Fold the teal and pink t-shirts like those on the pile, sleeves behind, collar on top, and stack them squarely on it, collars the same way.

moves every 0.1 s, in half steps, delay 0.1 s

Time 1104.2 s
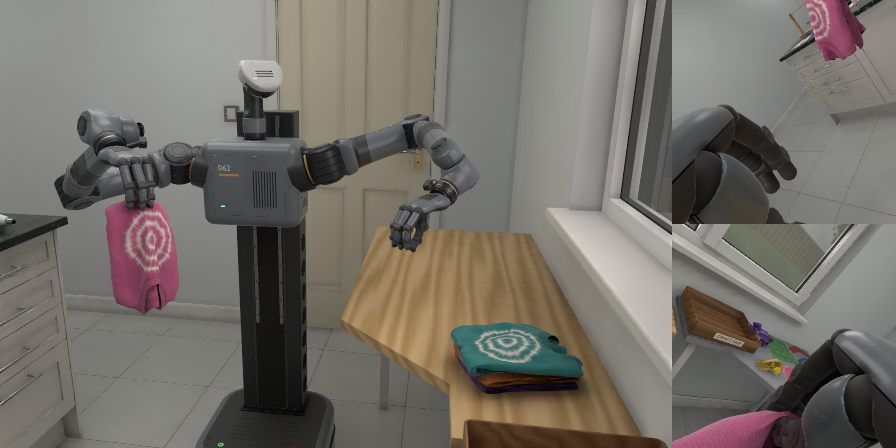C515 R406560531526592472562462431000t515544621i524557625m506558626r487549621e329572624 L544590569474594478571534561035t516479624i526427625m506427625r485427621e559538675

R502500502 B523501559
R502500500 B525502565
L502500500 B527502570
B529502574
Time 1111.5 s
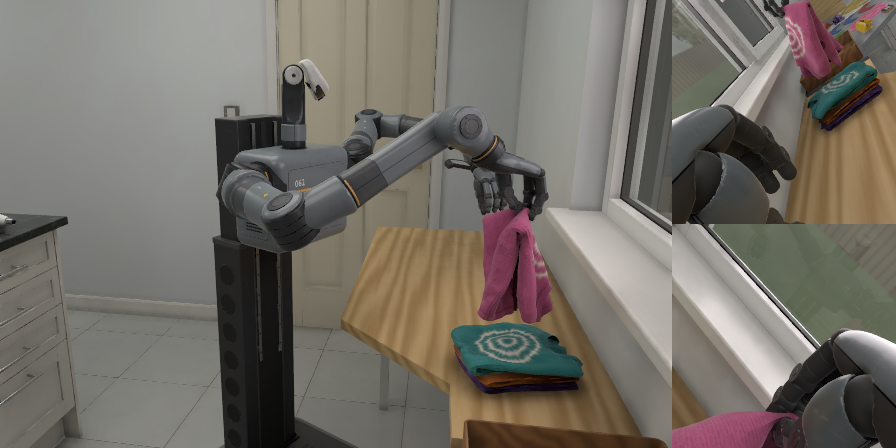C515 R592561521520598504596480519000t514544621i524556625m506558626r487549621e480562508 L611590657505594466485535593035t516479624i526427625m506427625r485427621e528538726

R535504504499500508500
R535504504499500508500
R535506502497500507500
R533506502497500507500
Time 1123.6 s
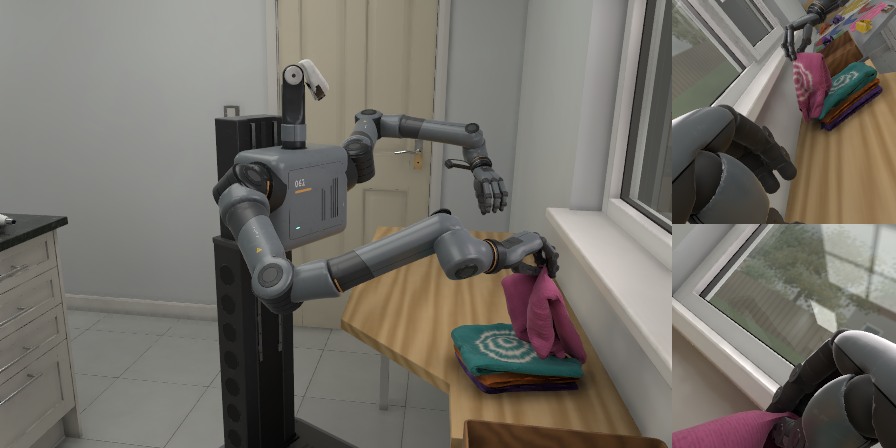C515 R602592522565570528564429528000t514544621i524556625m506558626r487549621e472598516 L611590657505594466486535593035t516479624i526427625m506427625r485427621e528538726

hold
hold
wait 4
R496504501
R492506499500502500500
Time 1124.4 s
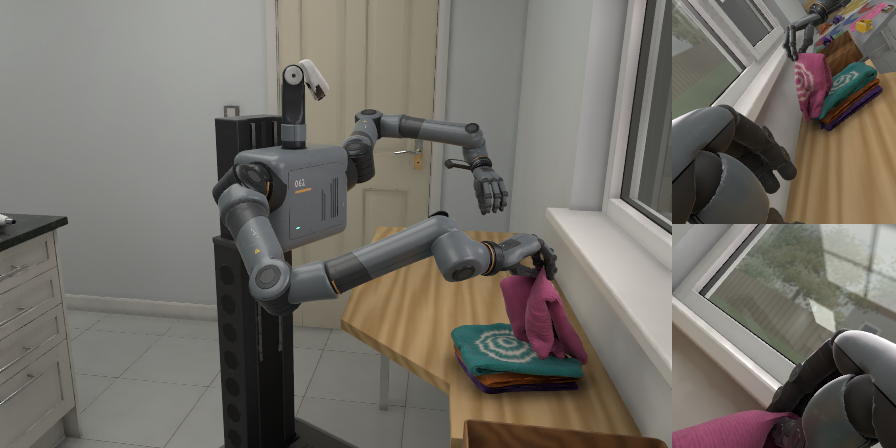C515 R602593522565570528565429528000t514544621i524556625m506558626r487549621e471598516 L611590657505594466486535593035t516479624i526427625m506427625r485427621e528538726

R489508498
R491506497500502500500
R491506497
R492508499
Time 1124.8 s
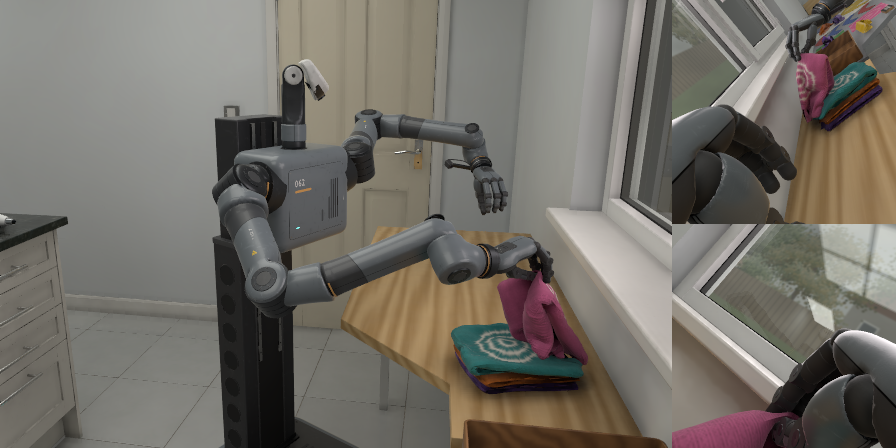C515 R600594522566570527565429527000t514544621i524556625m506558626r487549621e469600516 L611590657505594466486535593035t516479624i526427625m506427625r485427621e528538726

R492508499500502500500
R491506497
R489506498500502500500
R490508500
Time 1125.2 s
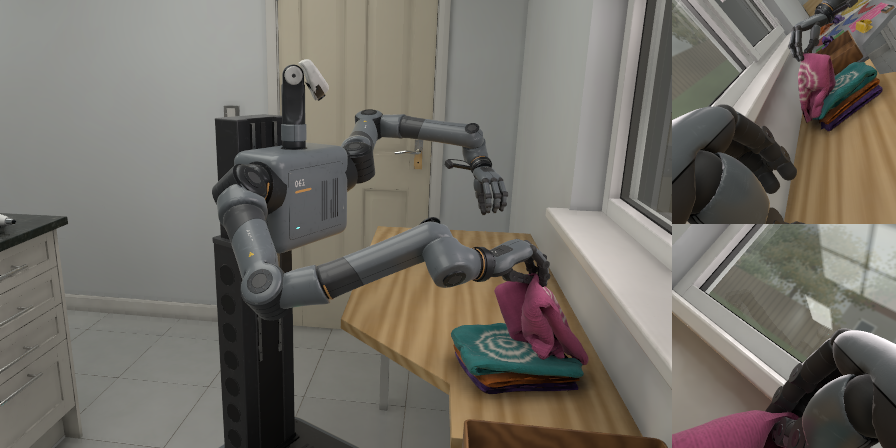C515 R598596521566570526565429526000t514544621i524556625m506558626r487549621e467601516 L611590657505594466486535593035t516479624i526427625m506427625r485427621e528538726

R492508499500502502500
R491506497
R491506497
R491508497500502500500
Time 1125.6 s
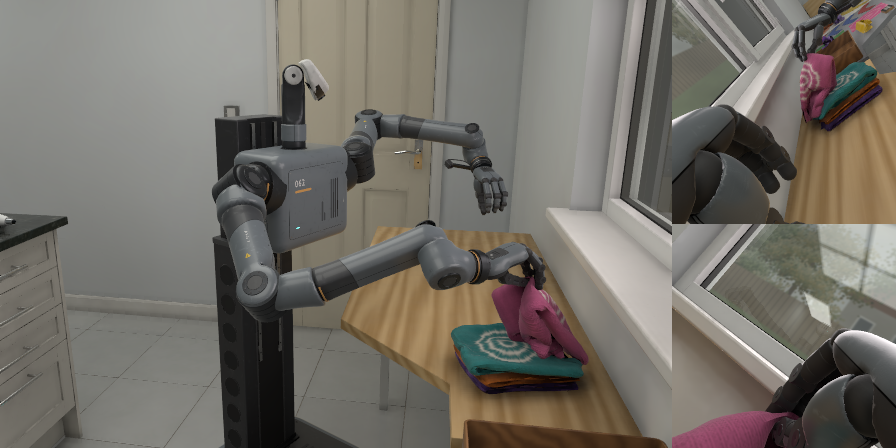C515 R596598521566571525566430525000t514544621i524556625m506558626r487549621e465602516 L611590657505594466486535593035t516479624i526427625m506427625r485427621e528538726

R492508499
R492506499
R492506499
R491508497500502500500
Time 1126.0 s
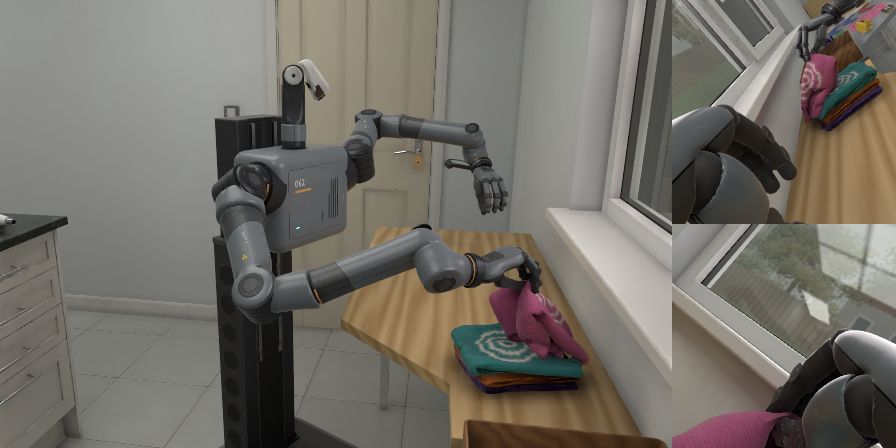C515 R594599521566571525567430525000t514544621i524556625m506558626r487549621e463603516 L611590657505594466486535593035t516479624i526427625m506427625r485427621e528538726

R491508497
R490508500500502500500
R490506500
R491506497
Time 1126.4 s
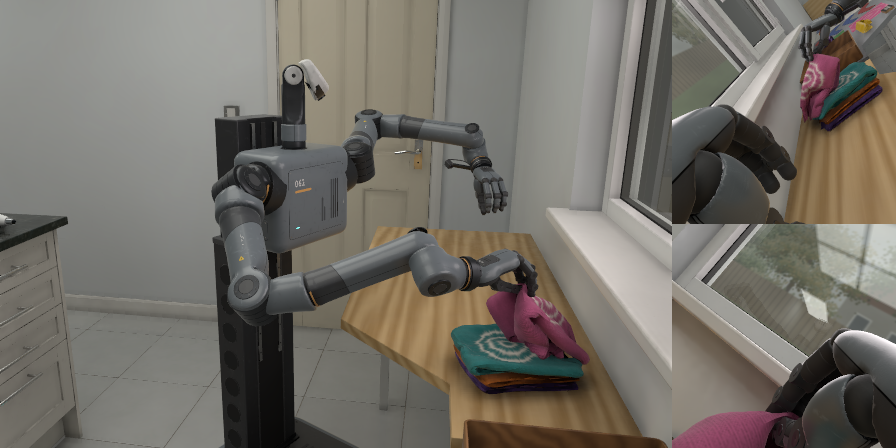C515 R592601520566571524567430524000t514544621i524556625m506558626r487549621e460604516 L611590657505594466486535593035t516479624i526427625m506427625r485427621e528538726

R491506497500502500500
R491508497
R492508499
R492506499500502500500
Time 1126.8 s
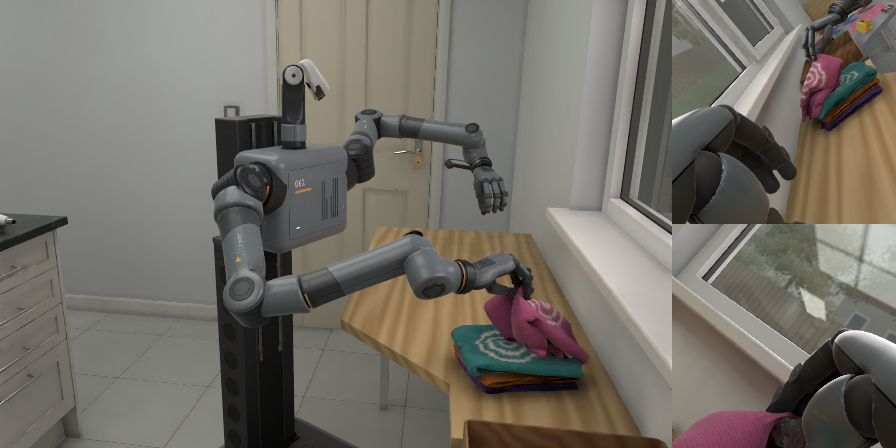C515 R591603520566571523567430523000t514544621i524556625m506558626r487549621e458605516 L611590657505594466486535593035t516479624i526427625m506427625r485427621e528538726

R492506499
R491508497
R491508497
R491508497500502500500
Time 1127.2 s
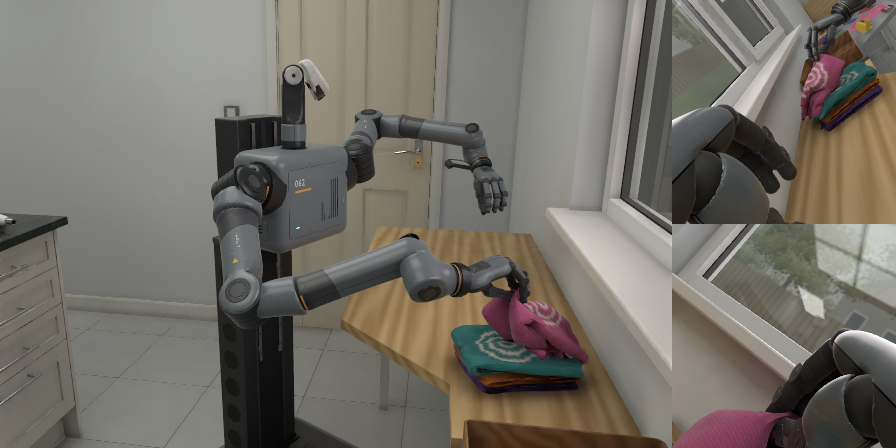C515 R589604519567571522567430523000t514544621i524556625m506558626r487549621e456606516 L611590657505594466486535593035t516479624i526427625m506427625r485427621e528538726

R491508497
R492508499
R492506499500502500500
R492506499
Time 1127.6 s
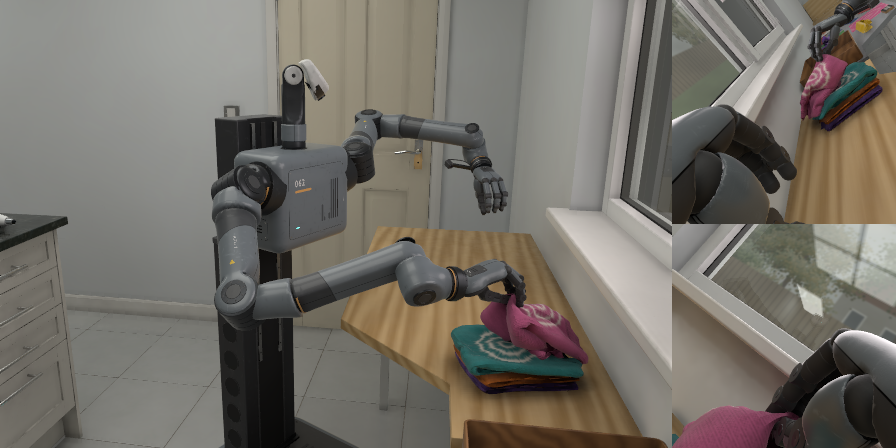C515 R587606519567571522567430522000t514544621i524556625m506558626r487549621e454607517 L611590657505594466486535593035t516479624i526427625m506427625r485427621e528538726

R490508500
R491508497
R491506497500502500500
R492506499
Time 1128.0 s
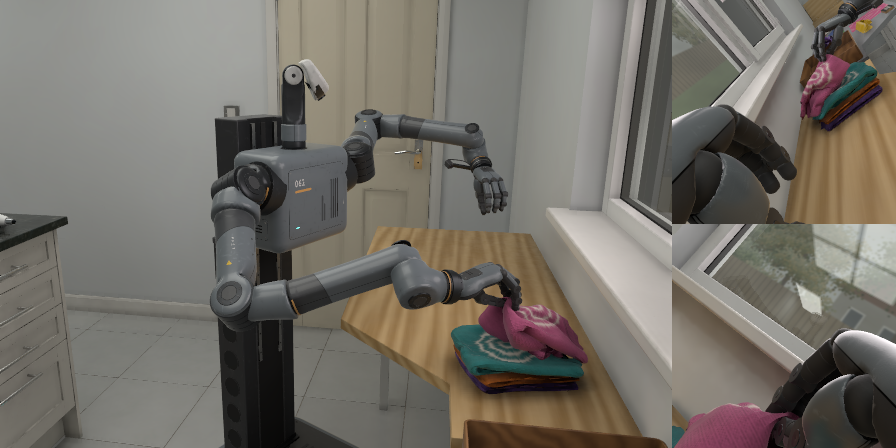C515 R585607519567571521568430521000t514544621i524556625m506558626r487549621e452607517 L611590657505594466486535593035t516479624i526427625m506427625r485427621e528538726

R492508499
R493506497
hold
hold
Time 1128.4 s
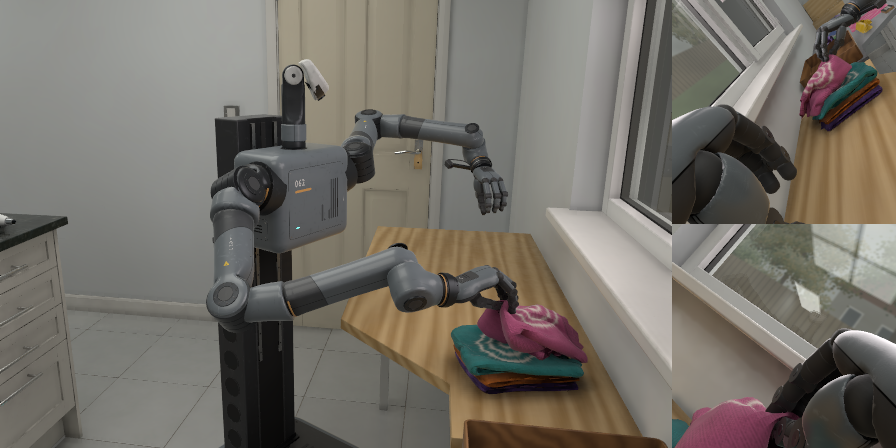C515 R583609518567571521568430521000t514544621i524556625m506558626r487549621e450608517 L611590657505594466486535593035t516479624i526427625m506427625r485427621e528538726

hold
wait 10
R496502501500502500500
R492506499
R490508500
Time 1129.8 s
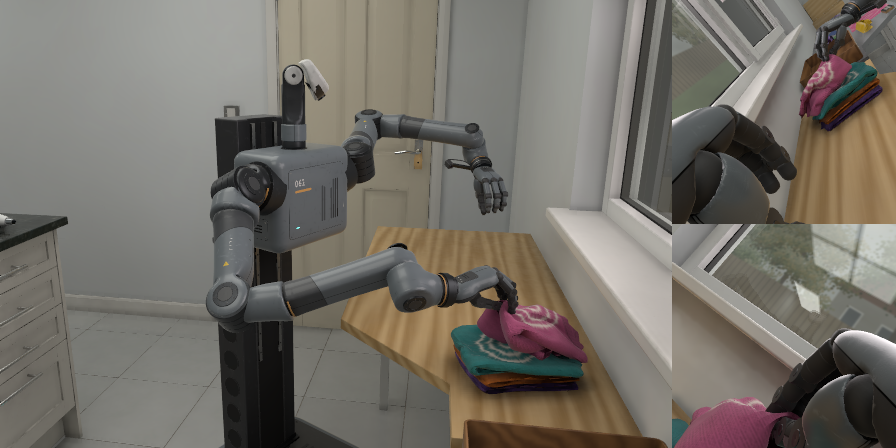C515 R583609518567571520568430520000t514544621i524556625m506558626r487549621e449608517 L611590657505594466485535593035t516479624i526427625m506427625r485427621e528538726

R491506497
R491506497502502498500
R491506497
R492506499
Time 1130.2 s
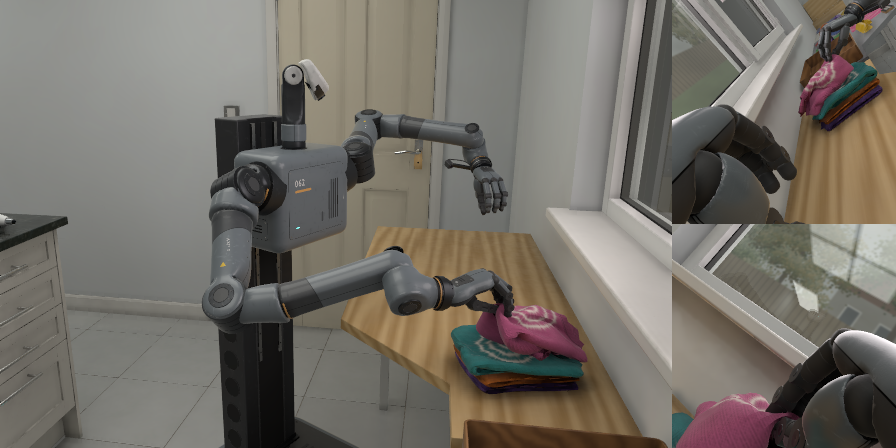C515 R581611518568571520568429520000t514544621i524556625m506558626r487549621e447609518 L611590657505594466486535593035t516479624i526427625m506427625r485427621e528538726

R489508498
R489508498
R492508499500502500500
R492508499
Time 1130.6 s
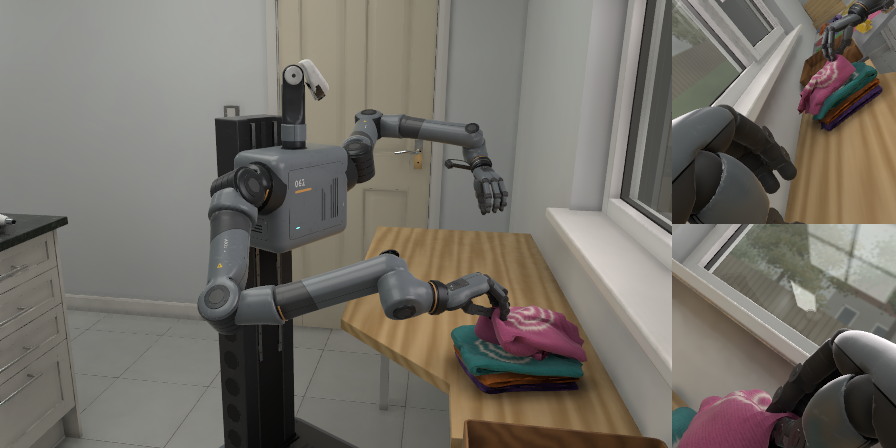C515 R579612517568570520568429519000t514544621i524556625m506558626r487549621e445610518 L611590657505594466486535593035t516479624i526427625m506427625r485427621e528538726

R492508499
R492506499
R492508499
R491508497500502500500
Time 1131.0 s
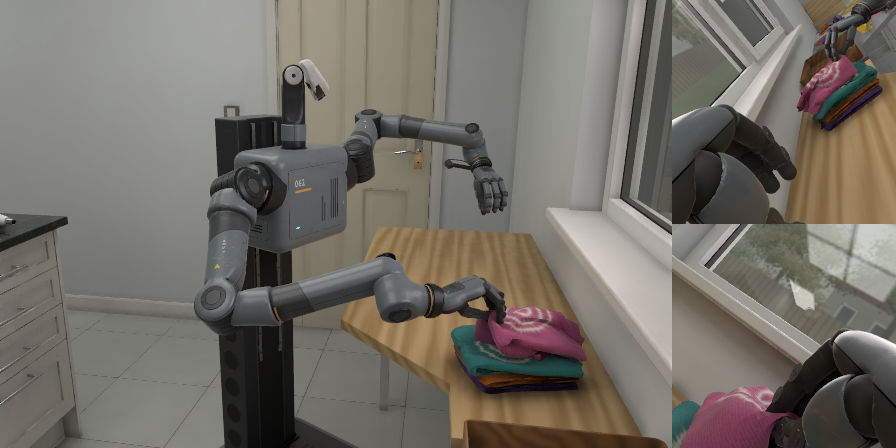C515 R578614517568570519568429519000t514544621i524556625m506558626r487549621e443610519 L611590657505594466486535593035t516479624i526427625m506427625r485427621e528538726

R491508497
R492508499
R492508499
R491508497500502500500
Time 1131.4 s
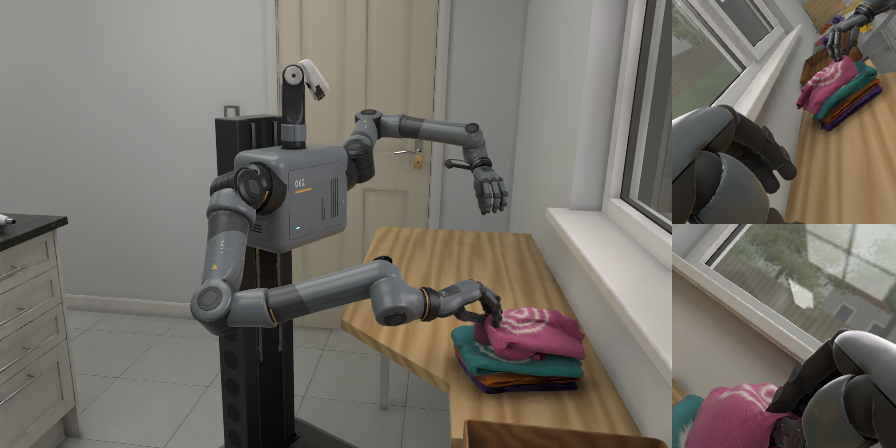C515 R576616517569570519568429518000t514544621i524556625m506558626r487549621e441611520 L611590657505594466486535593035t516479624i526427625m506427625r485427621e528538726

R491508497
R492508499
R494506499500502500500
R494508499
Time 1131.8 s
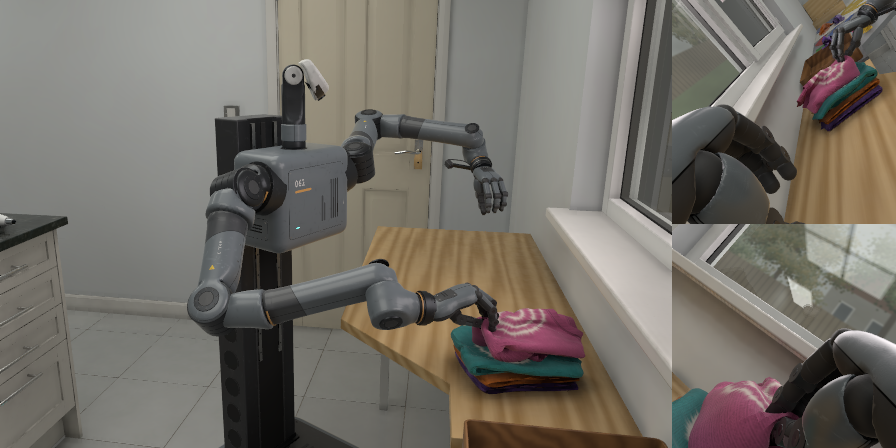C515 R574618516569570518568429517000t514544621i524556625m506558626r487549621e439612520 L611590657505594466486535593035t516479624i526427625m506427625r485427621e528538726

R492510499
R491508497
R491508497500502500500
R492510499
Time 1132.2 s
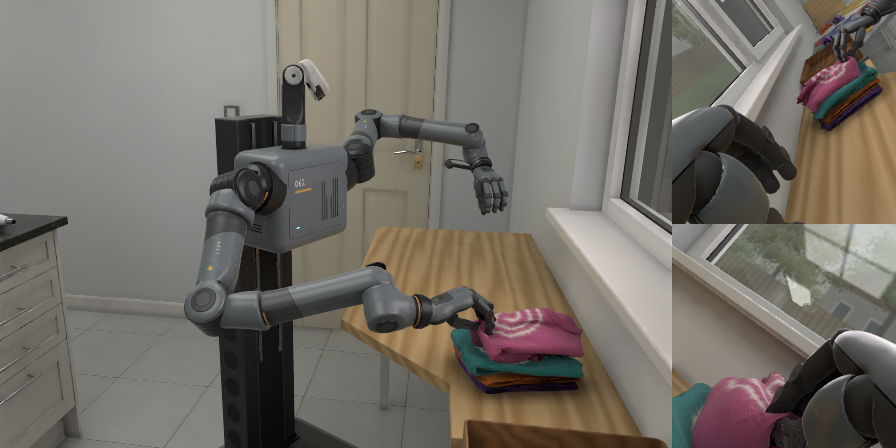C515 R573619516569570517568429517000t514544621i524556625m506558626r487549621e438612521 L611590657505594466486535593035t516479624i526427625m506427625r485427621e528538726

R494510499
R494508499
R494508499500502500500
R492508499
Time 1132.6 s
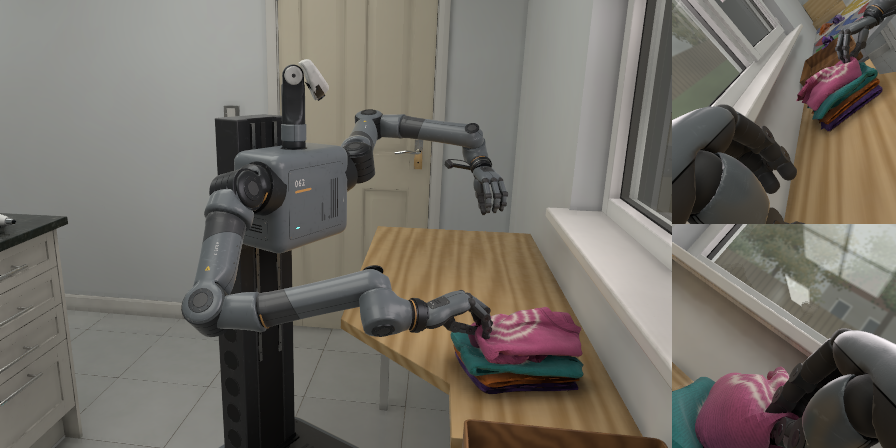C515 R571621516569570517568429516000t514544621i524556625m506558626r487549621e436613522 L611590657505594466486535593035t516479624i526427625m506427625r485427621e528538726

R492510499
R494510499500502500500
R496508499
R496504501
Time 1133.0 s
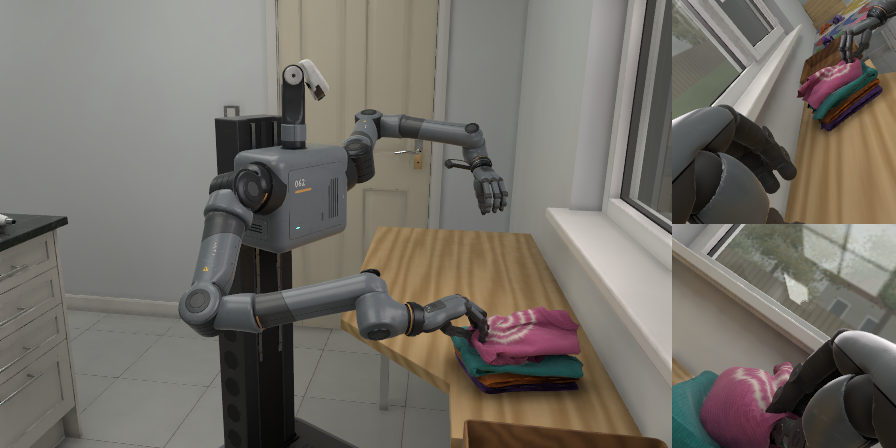C515 R570623515569570516569429515000t514544621i524556625m506558626r487549621e434613523 L611590657505594466486535593035t516479624i526427625m506427625r485427621e528538726

hold
hold
R500500500
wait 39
R504492499
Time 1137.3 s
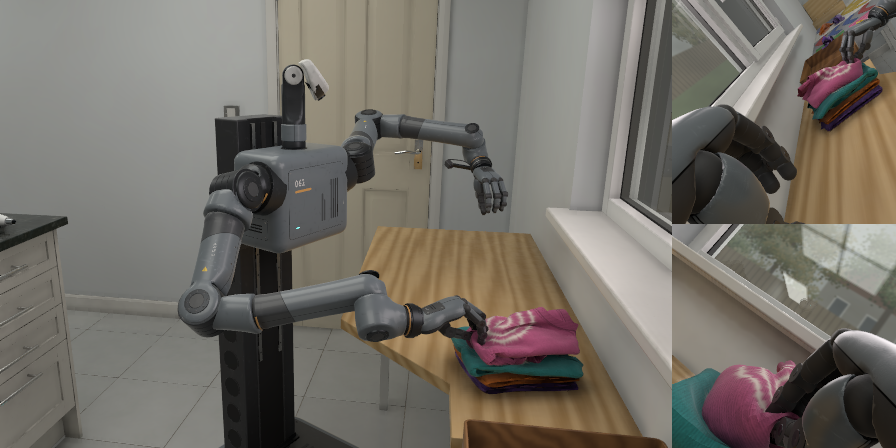C515 R569624516569570516569429515000t514544621i524556625m506558626r487549621e434614523 L611590657505594466486535593035t516479624i526427625m506427625r485427621e528538726

R510484500
R513478502500498500500
R515474504
R518470501500498500500
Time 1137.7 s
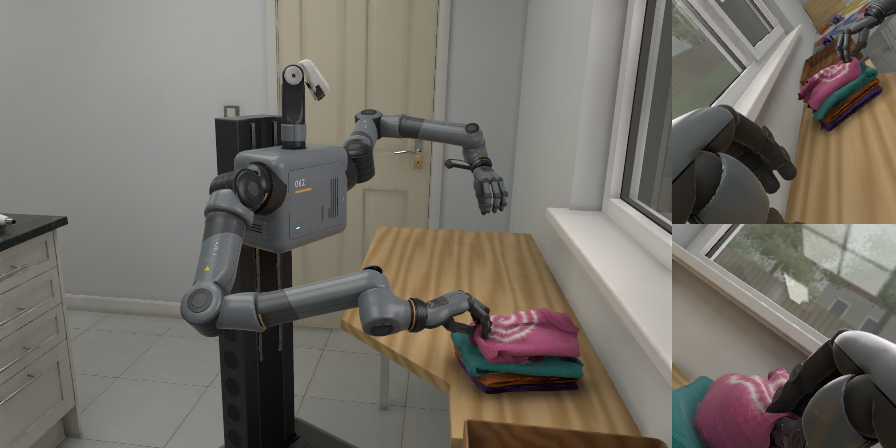C515 R571620516569570516569429516000t514544621i524556625m506558626r487549621e436613522 L611590657505594466486535593035t516479624i526427625m506427625r485427621e528538726

R521468502
R523464504498498502500
R525462504
R529460503498498502500
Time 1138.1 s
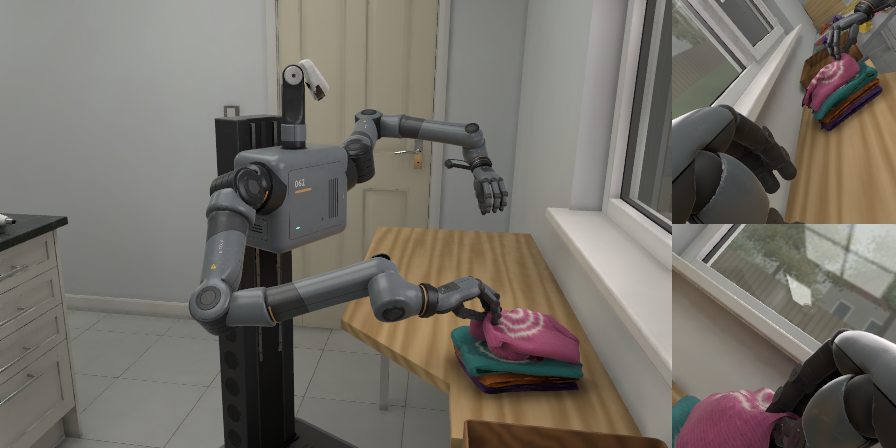C515 R576613517568571517569430517000t514544621i524556625m506558626r487549621e441611519 L611590657505594466486535593035t516479624i526427625m506427625r485427621e528538726

R531460505499498504500
R532458507499498506500
R534458506499498506500
R534460506497498507500
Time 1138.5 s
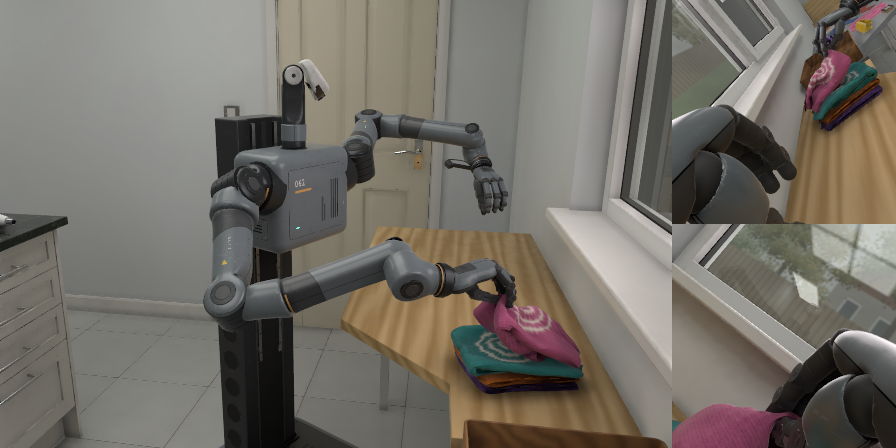C515 R583604518565574517571433519000t514544621i524556625m506558626r487549621e449607516 L611590657505594466486535593035t516479624i526427625m506427625r485427621e528538726

R534460508497498509500
R536462506497498509500
R536466506497498509500
R534470506497498509500
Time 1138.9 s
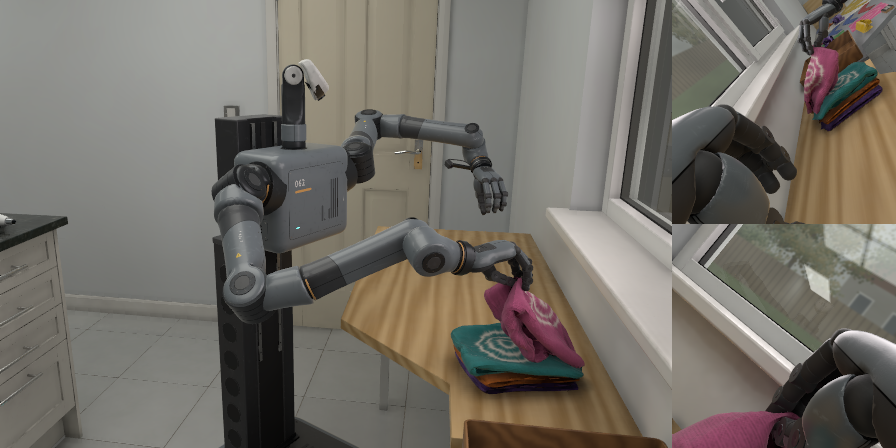C515 R591596519560578517575438522000t514544621i524556625m506558626r487549621e459601514 L611590657505594466486535593035t516479624i526427625m506427625r485427621e528538726

R532470507497498509500
R529472505498498511500
R527476505498498511500
R525480504497498509500
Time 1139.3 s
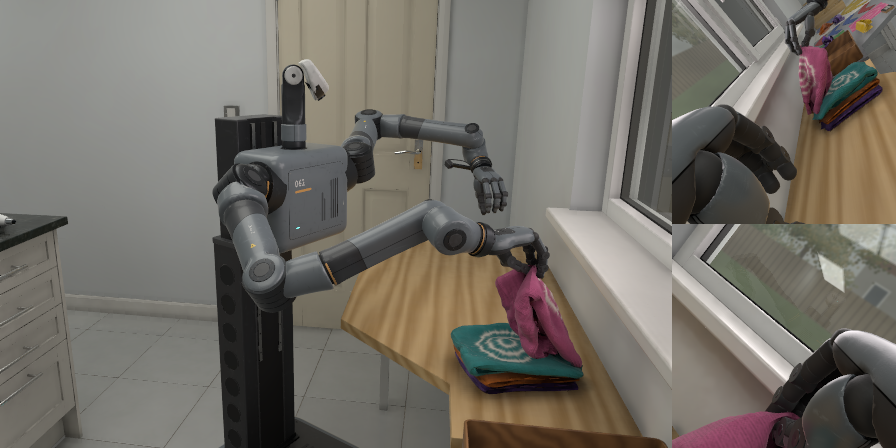C515 R597590521554583517579444524000t514544621i524556625m506558626r487549621e469595513 L611590657505594466485535593035t516479624i526427625m506427625r485427621e528538726

R523482504497498507500
R519484505497500507500
R515488504497500507500
R508494501
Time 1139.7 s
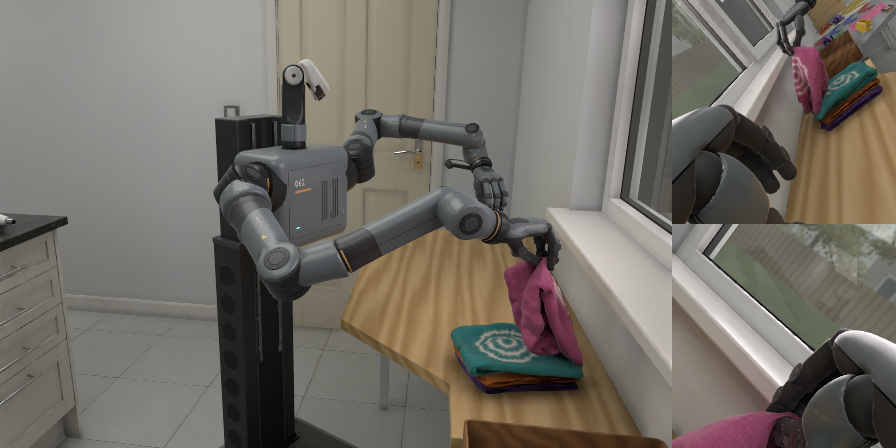C515 R602587522548586516582449526000t514544621i524556625m506558626r487549621e476589513 L611590657505594466485535593035t516479624i526427625m506427625r485427621e528538726

hold
hold
hold
R498498500 L500498500
R500488500e497484496 L500490500e500488500
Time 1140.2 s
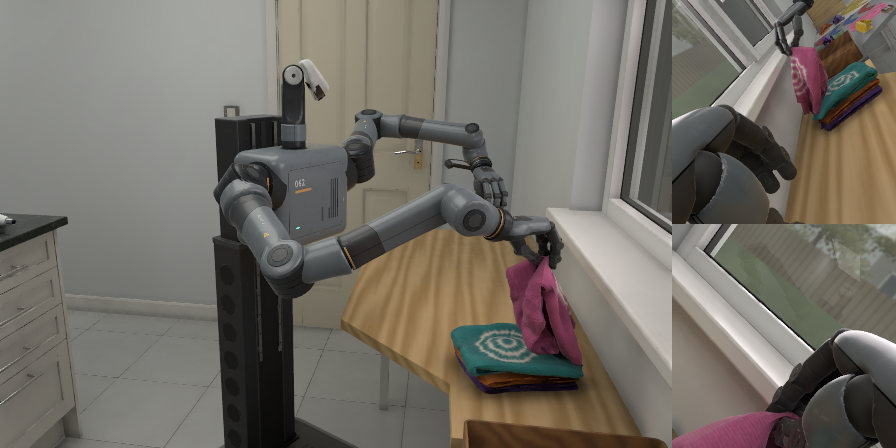C515 R603586522548587515582450527000t514544621i524556625m506558626r487549621e477588513 L611590657505594466486535593035t516479624i526427625m506427625r485427621e528538726

R500472500e497468496 L500474500e500472500
R498458500e500458498 L498458500e500462500
R498448500e502454500 L498450500e498458500
R498448500e502454500 L498450500e498458500
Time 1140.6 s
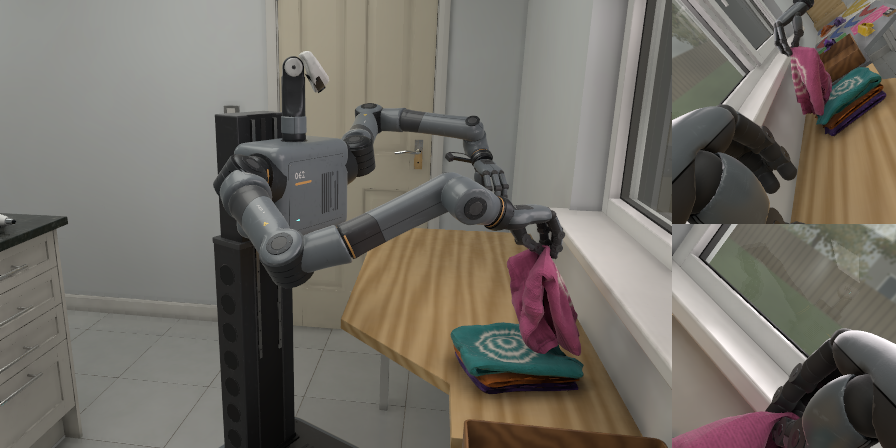C515 R603580522548587515582450527000t514544621i524556625m506558626r487549621e477582513 L611583657505594466485535593035t516479624i526427625m506427625r485427621e528533726

R500454500e502456500 L500454500e500458500
R500460500e500458500 L500458500e500458500
R500460500e500458500 L500460500e502458500
R500470500e498464502 L500470500e502458500
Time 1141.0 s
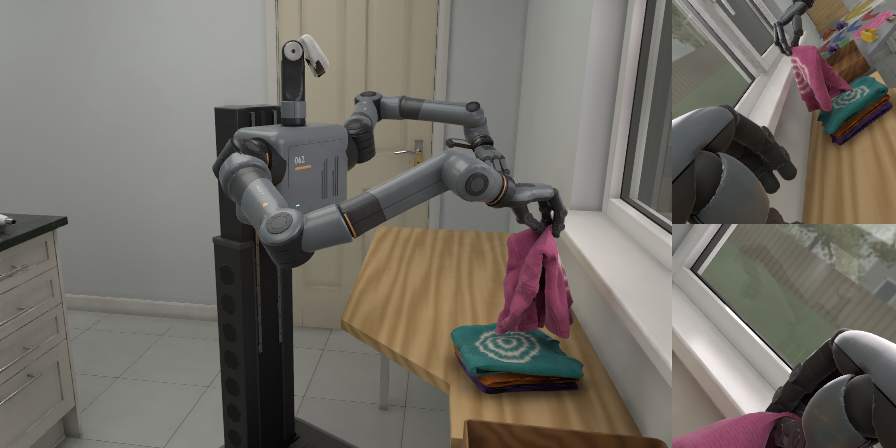C515 R603569522548587515582450527000t514544621i524556625m506558626r487549621e477572513 L611573657505594466486535593035t516479624i526427625m506427625r485427621e528524726

R498484500e498478502 L500484500e502472498
hold
hold
hold
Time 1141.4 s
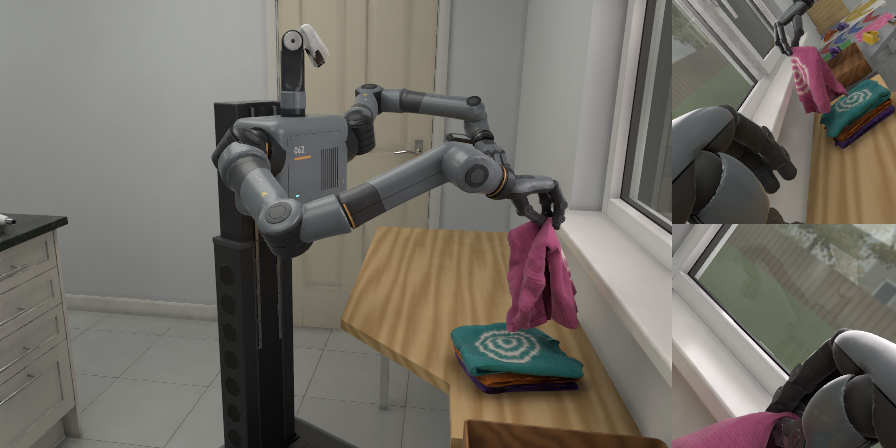C515 R603567522548587515582450527000t514544621i524556625m506558626r487549621e477567513 L611570657505594466486535593035t516479624i526427625m506427625r485427621e528518726

hold
hold
hold
B497500506
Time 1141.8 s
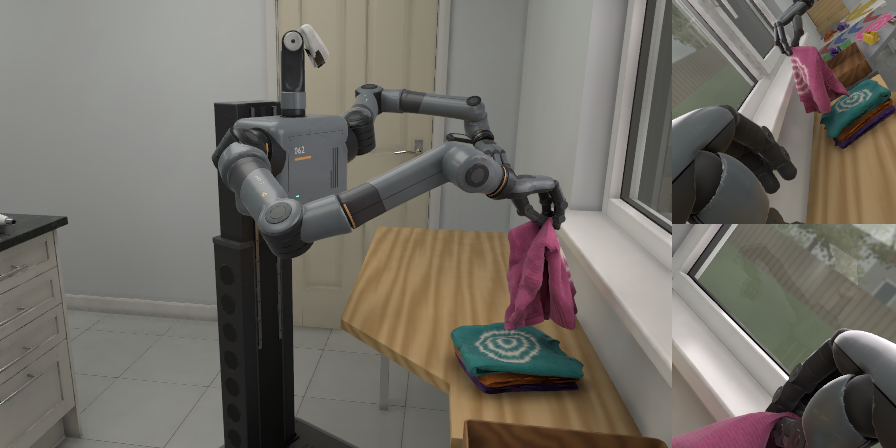C515 R603566522548587515582450527000t514544621i524556625m506558626r487549621e477567513 L611570657505594466486535593035t516479624i526427625m506427625r485427621e528518726

B490500520
R500498502 B482499537
R497494509 L494498511 B475499553
R496492515 B470498562
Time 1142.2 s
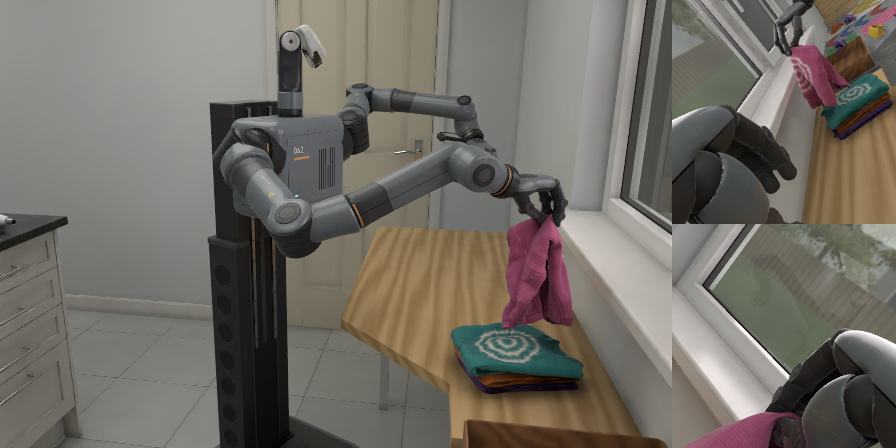C515 R607567535546587519580450532000t514544621i524556625m506558626r487549621e480567516 L605571670508594467479534592035t516479624i526427625m506427625r485427621e520518732

B467498567
B466498569
L499498496 B467498567
B470498562
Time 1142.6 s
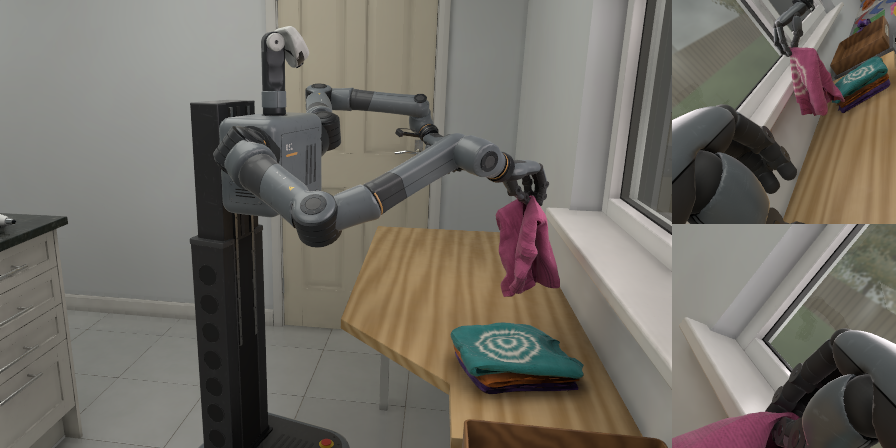C515 R610567576542587528572450548000t514544621i524556625m506558626r487549621e491567530 L581571707515594469461535585035t516479624i526427625m506427625r485427621e486518749

B474498553
B480499539
R501500496 L503500495 B487499522
R503502491 B495500507
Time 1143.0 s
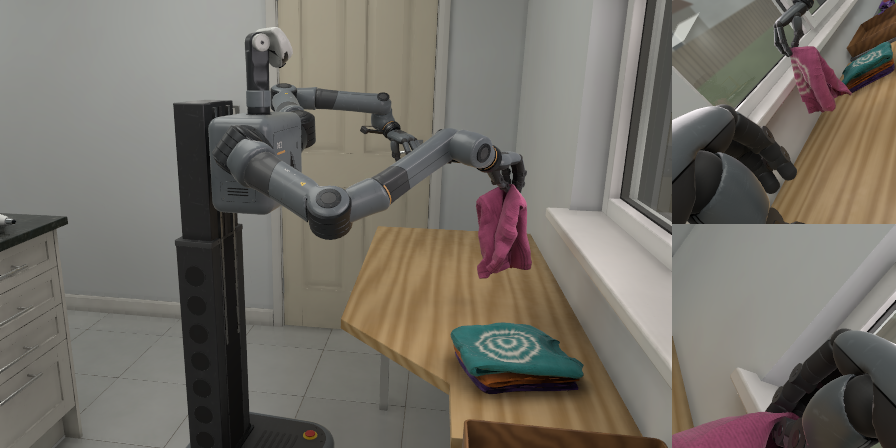C515 R607566605537587533564450559000t514544621i524556625m506558626r487549621e498567542 L558570731520594471448535578035t516479624i526427625m506427625r485427621e456518757

R504504489 L507500491
L507500493
hold
hold
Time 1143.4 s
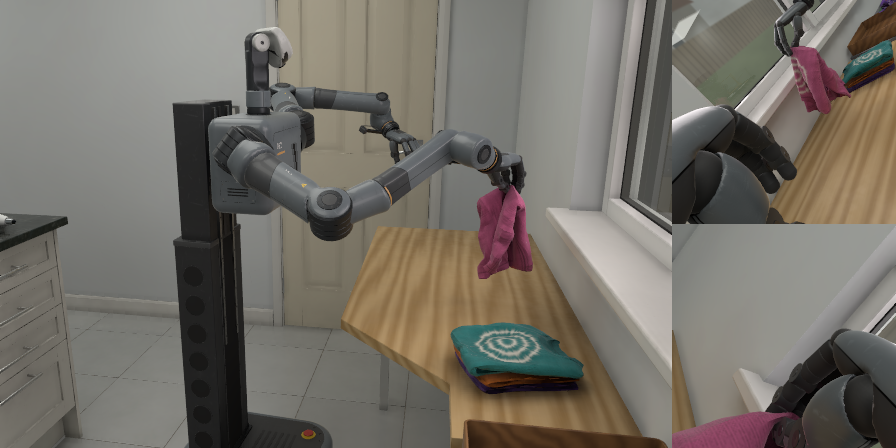C515 R608567603537587534564450558000t514544621i524556625m506558626r487549621e497567543 L559570729519594471448534578035t516479624i526427625m506427625r485427621e454518758

R496496503
hold
hold
hold
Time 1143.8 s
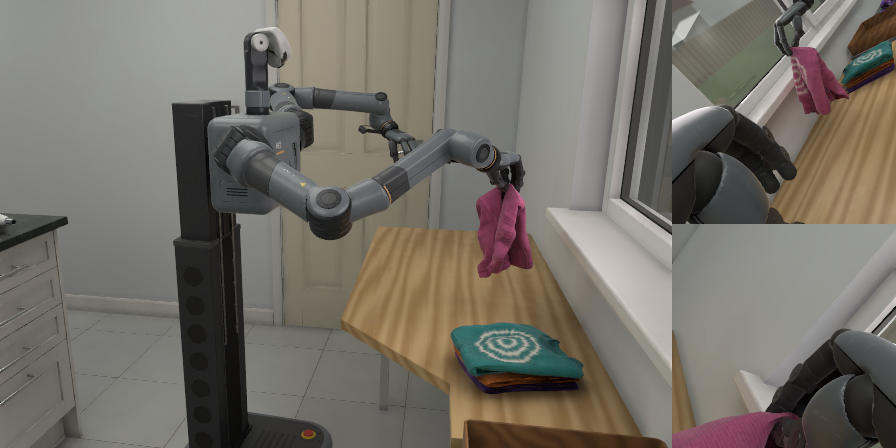C515 R607566604537587534564450559000t514544621i524556625m506558626r487549621e497567543 L558570730519594471448535578035t516479624i526427625m506427625r485427621e454518758

hold
hold
hold
hold
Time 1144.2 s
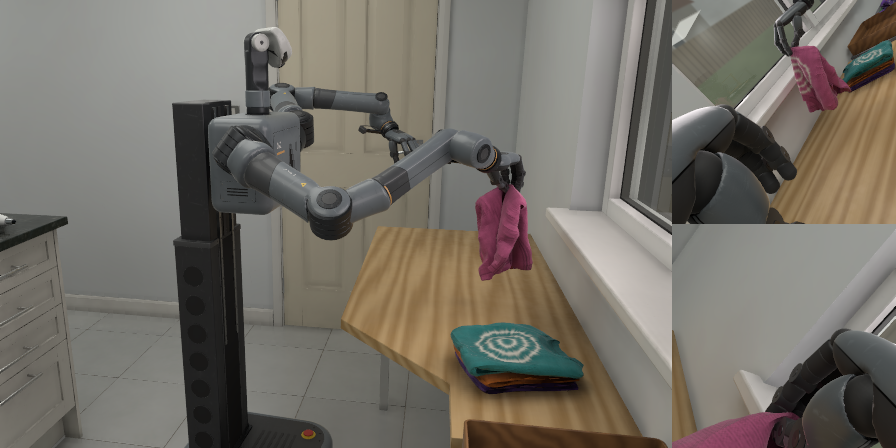C515 R608566604537587534564450559000t514544621i524556625m506558626r487549621e498567543 L558570730519594471448535578035t516479624i526427625m506427625r485427621e454518758

hold
hold
hold
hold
